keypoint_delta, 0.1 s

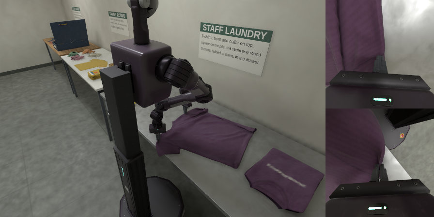R -64 878 990, 0 100 8, -100 0 -2, 3. L 158 868 1298, 7 100 6, -63 0 78, 0. Base. Camera 1693, -2 54 84, 100 4 0

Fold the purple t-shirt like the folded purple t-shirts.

R500502500505499501496499500 L505495493474500532524500470
